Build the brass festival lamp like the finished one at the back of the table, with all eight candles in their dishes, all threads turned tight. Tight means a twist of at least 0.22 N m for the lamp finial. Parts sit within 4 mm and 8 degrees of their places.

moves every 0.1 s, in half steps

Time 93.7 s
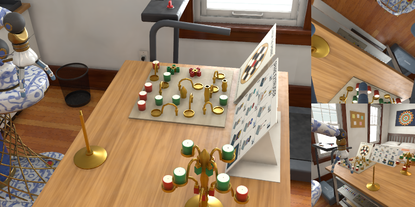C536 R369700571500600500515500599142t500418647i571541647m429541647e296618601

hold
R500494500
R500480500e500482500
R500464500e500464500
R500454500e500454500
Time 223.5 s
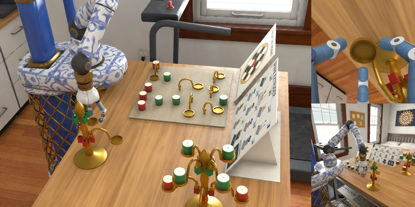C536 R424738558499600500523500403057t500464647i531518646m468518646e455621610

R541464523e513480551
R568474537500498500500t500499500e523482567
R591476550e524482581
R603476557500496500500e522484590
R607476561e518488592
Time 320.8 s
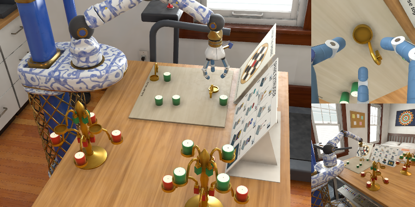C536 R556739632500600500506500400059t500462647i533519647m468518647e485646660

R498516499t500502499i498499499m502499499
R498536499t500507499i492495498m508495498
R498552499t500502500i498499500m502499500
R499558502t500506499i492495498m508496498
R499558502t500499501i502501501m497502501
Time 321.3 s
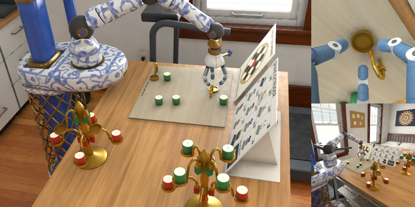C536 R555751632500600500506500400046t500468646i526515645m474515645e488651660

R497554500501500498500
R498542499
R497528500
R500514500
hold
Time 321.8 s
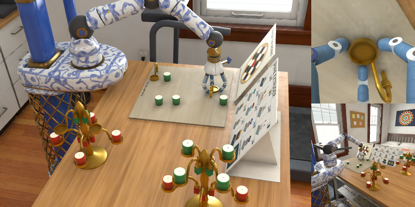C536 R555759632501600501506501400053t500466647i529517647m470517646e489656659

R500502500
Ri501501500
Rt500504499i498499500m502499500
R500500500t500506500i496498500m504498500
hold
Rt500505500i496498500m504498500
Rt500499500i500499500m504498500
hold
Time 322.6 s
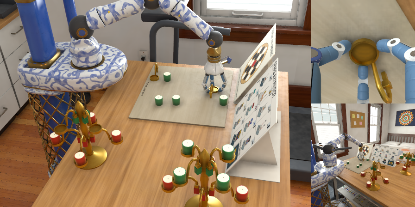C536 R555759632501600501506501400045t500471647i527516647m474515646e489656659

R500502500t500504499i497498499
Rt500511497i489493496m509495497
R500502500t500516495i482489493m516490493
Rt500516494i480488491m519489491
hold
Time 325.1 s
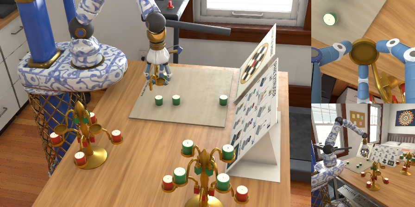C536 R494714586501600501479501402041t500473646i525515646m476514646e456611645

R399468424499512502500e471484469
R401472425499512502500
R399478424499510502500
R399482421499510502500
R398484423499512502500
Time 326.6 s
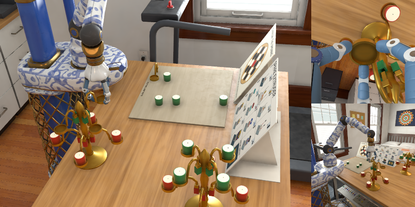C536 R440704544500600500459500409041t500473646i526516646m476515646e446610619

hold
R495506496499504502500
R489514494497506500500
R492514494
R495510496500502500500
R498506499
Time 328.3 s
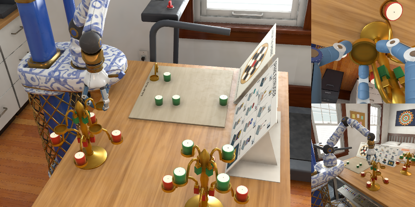C536 R439710543500600499456499410041t500473646i526515646m476515646e448613617

R499516502t500512496i485491494m514493495
R499510502t500504499i495497499m505498499
R500504500t500499500i501500500m499500500
Rt500499500i501500500m499500500
Rt500498500i501501500m499501500
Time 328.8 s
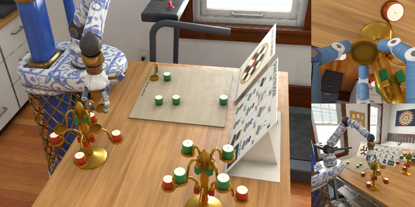C536 R439713543500600498456499410045t500471647i528516647m475516646e448613616

Rt500498500i501501500m499501500
Rt500493500i504503500m495503500
Ri505502500m494503500
Ri503501500m496502500
hold
Rm499500500
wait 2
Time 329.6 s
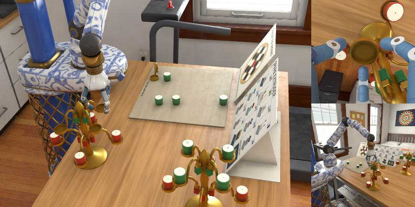C536 R439713543500600498456499410057t500464647i532519647m469518646e448613616

R505480504500496500500
R511464512500488500500
R527470527500472500500
R543488542502458501500m499500500
R557496554502444501500
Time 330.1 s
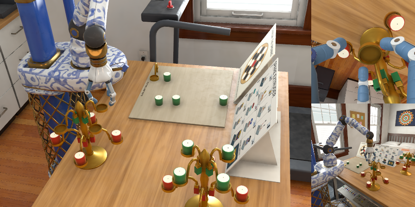C536 R444707548500600498473499404057t500464647i532519647m469518646e445609622

R563498562502436501500
R565498563502432501500
R567498564502430501500t500499500
R567496564503432500500
R567496567503432500500
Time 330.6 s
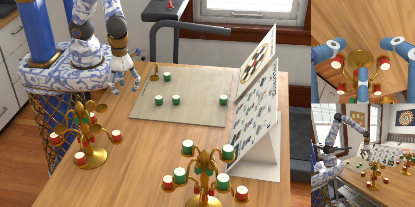C536 R461707565500600499534499406058t500463647i532519647m468518646e440603633

R562498566501432498500
R558502568500432500500i501500500
R553506568502432501500
R547510572503432500500
R541514574503432500500
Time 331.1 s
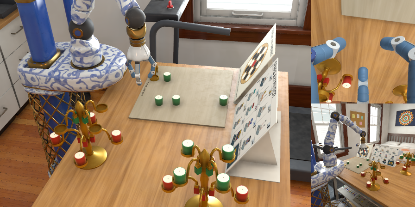C536 R476708584500600500583500445059t500463647i533519647m468518646e436601639

R534516576501432498500
R527520578500430500500
R521524579502432501500
R514528581503432500500
R509532584503432500500
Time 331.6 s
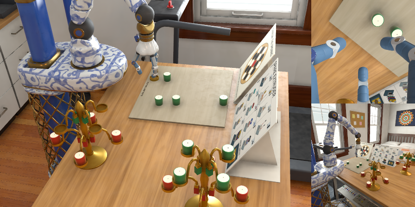C536 R483714605500600500600500506059t500463647i533519647m468518646e433600643

R503534585501432498500
R503536585500432500500
R503536585500432500500
R502536587502432501500
R501534585503432500500
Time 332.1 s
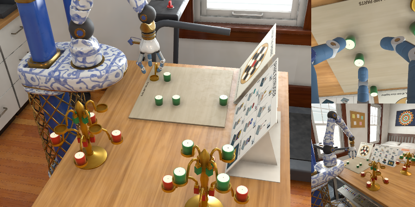C536 R484724628500600499577501564059t500463647i533519647m468518646e434600646

R503534585503432500500e520506524
R503536585501432498500
R502536587500432500500
R502534584502432501500
R503532579503436500500
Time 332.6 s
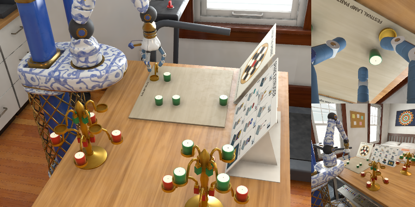C536 R484733650499600499524501597059t500463647i533519647m468518646e440602653

R503528569501446498500
R502524555501456498500
R502516542503466500500
R500512528502476501500
R499506514500488500500
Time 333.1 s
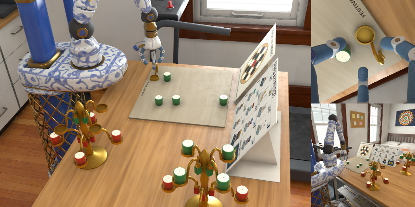C536 R485739664500600500486500599059t500463647i533519647m468518646e446605657

hold
hold
hold
R500516500t500503499i497499499m502499499
R500534500t500507499i492496498m507496499
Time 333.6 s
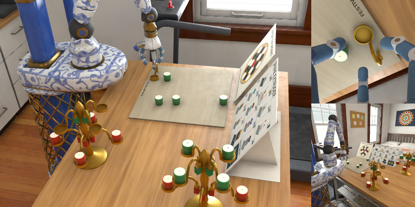C536 R485740665500600500484500599058t500463647i532518647m468518646e447606658

R502550501t500502500i497499500m502499500
R502558501t500505499i493496499m507496499
R500558500t500498501i503501501m498501501
R500552500498500499500
R500540500
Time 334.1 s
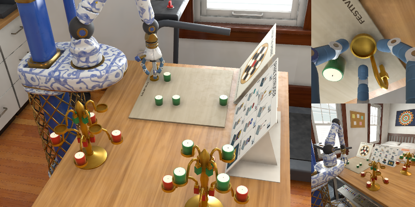C536 R485755665500600499485501599050t500466647i529516646m472516646e461615660

R500528500t500499500i502501500
R500514500500500500500
R500504500
hold
Rm499501500
Rt500504500i498499500m502499500
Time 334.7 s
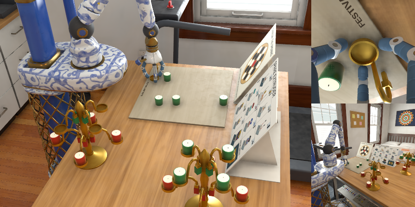C536 R485759665500600499485501599053t500466647i530517646m470517646e464617661

Rt500506500i496498500m504498500
hold
Rt500506500i496498500m504498500
Rt500501500i496498500m504498500
Rt500502499i499500500m501500500
R500502500t500507497i492495497m508496497
Rt500513495i485491494m515492494
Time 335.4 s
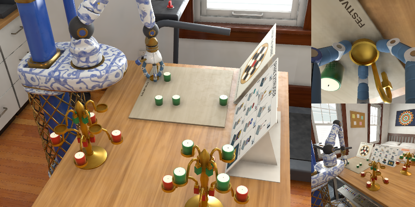C536 R485759665500600499485501599044t500472647i527516647m474515647e464617661

R500502500t500517493i480488491m520488491
Rt500516494m518489492
hold
hold
R500494500
R500486500
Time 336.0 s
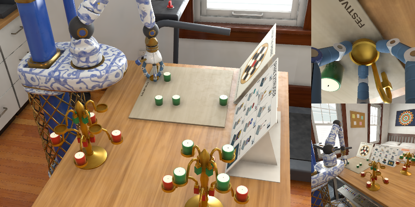C536 R485759665500600499485501599041t500473646i526515646m476514646e464617661

R500474500
R500458500
R498438493502502501500
R497426482503508500500
R491432444501522498500e435458466
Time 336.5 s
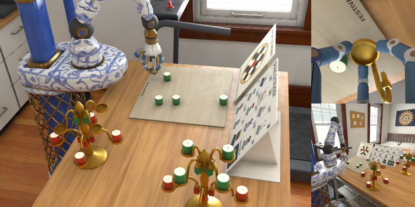C536 R485748664500600500486500599041t500473646i526515646m476514646e452608657

R485448403500536500500e444468458
R481458380502544501500e455476451
R479464373500548500500e461482453
R479466373499550502500e467488458
R481468371499550502500i482487492m518490492
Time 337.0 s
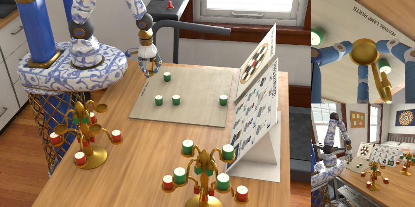C536 R481735637501600501521499598041t500473646i526516646m476514646e440602645

R479466370499550502500
R479466370497550500500
R476466370497550500500
R472466372499550502500
R461464376499552502500
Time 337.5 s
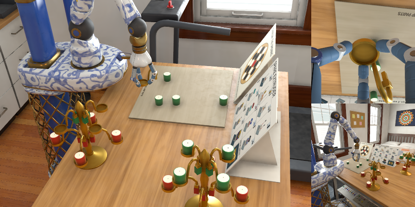C536 R474725600500600501566499575041t500473646i526515646m476515646e435601636

R450460380499554502500
R437458390497556500500
R425458398497556500500
R414456410499554502500
R403456419499552502500
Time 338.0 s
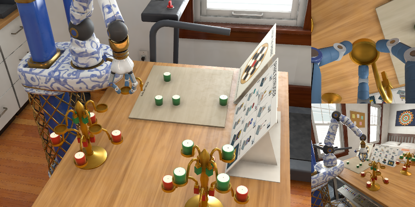C536 R457714572500600501594499534041t500473646i526515646m476515646e431601630

R394456430499552502500
R390456439499550502500e482498491
R387458445499550502500
R388460448499548502500
R387460450499548502500
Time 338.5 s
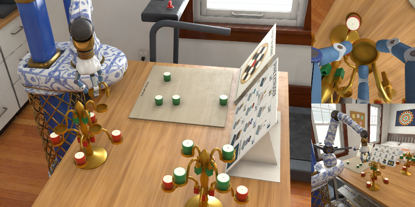C536 R428703555500600500599500489041t500473646i526515646m476515646e425601626

R392464452499546502500
R412484460500538500500
R433508469500528500500
R460524483499516502500
R484530495499506502500
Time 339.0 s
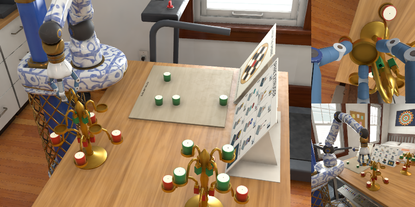C536 R407701546501600500591500459041t500473646i526515646m476515646e425604617

R497522500
hold
hold
hold
hold
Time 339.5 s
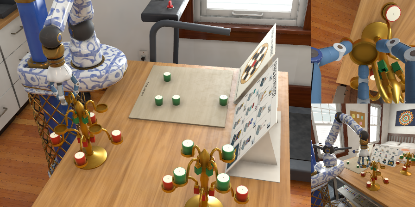C536 R406704546500600500591500459041t500473646i526515646m476515646e426605616

R505506497498504499500
R508512493500506497500
R507514495t500514495i481487491m517489492
R503510497
R500506500
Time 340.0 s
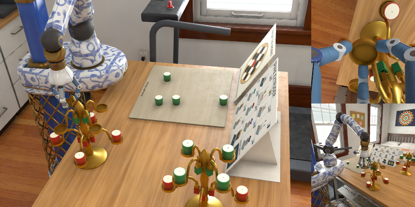C536 R408707545501600500590499456041t500473646i526515646m476514646e427606614

R500506500
R500508500
R500506500
R500502500498502499500
hold
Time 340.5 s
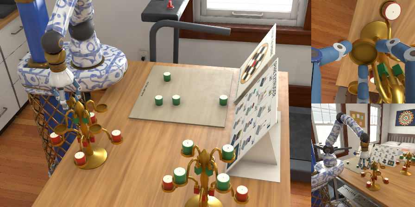C536 R408708545501600500590499456041t500473646i526515646m476514646e427606613

R499500502500500500500
hold
R500498500
R500502500
R500510500
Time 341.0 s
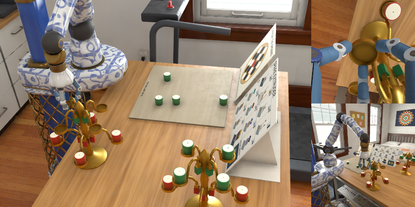C536 R407709545501600500590499456041t500473646i526515646m476514646e427606613

R500518500
R500518500500498500500
R498514499499496502500
R497506495499492502500
R495500493500490500500
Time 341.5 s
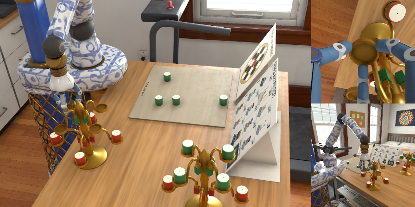C536 R407713544501600500592499460041t500473646i526514646m476514646e427607610

R492498494500488500500
R492498494500488500500
R495498493500488500500
R495500493500492500500
hold
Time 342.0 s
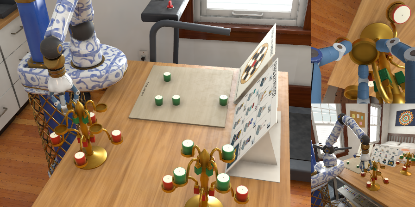C536 R406713543501600500595499468041t500473646i527514646m476514646e427608609

hold
hold
hold
R502498501498504499500
R503498505498510499500
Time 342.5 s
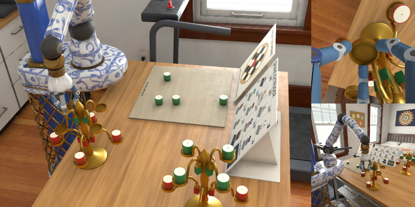C536 R406712543501600500594499466041t500473646i527514646m476514646e426608609

R505500507500512500500
R505500507500512500500t501511496i485491494m512492495
Rt500504499i495497499m504497499
R502498501t500499500i501500500m500501500
Rt500499500i501500500m499501500
Rt500498500i502500500
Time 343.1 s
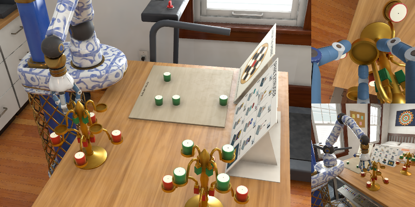C536 R407713544501600500592499460045t500471647i528515647m475515646e427607610

Rt500498500i502501500m498501500
Rt500494500i505503500m495502500
Rt500494500
Ri503502500m496502500
Ri500501500
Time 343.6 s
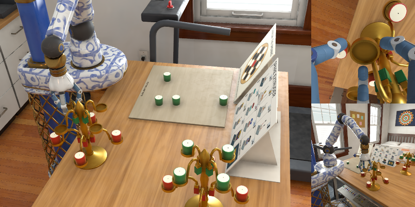C536 R407712544501600500592499460057t500464647i533518647m469518646e427607610

Ri499500500
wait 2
R497480503t500501500i499500500m501500500
R495458509t500506499i493497499m506497499
R491442527502500501500t500503500i498499500m502499500
R497442542t500504499i495497499m505497499
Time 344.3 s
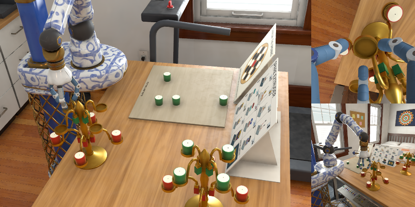C536 R406705546501600500592499461049t500467646i528517646m472516646e425604616

R542466547t500499500i500500501m499500500
R590490544i500500501
R618504541502498501500i501501500e513490544
R622506540
R624506541500498500500
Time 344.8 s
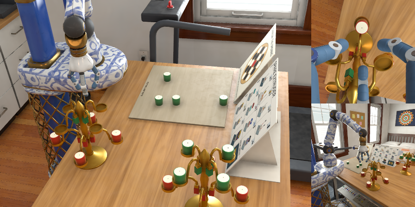C536 R428701558500600500592500461050t500467646i528517647m471516646e424600629

R621506541
R621508541
R624508541501498498500
R624510541
R621514541
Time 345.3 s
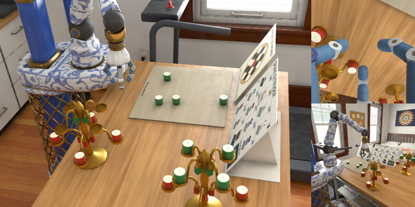C536 R460704569499600500593501462050t500467646i528517646m471516646e431601634

R621520538500498497500
R621526538
R619530540501498498500
R618534539501498498500
R616540537e575538506
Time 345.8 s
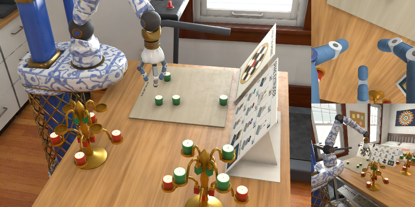C536 R492711580499600500593501464050t500467646i528517646m471516646e448607634

R615544536500498497500e575544509
R615548536
R612552536500498497500
R610554535500498497500
R612554536500498497500
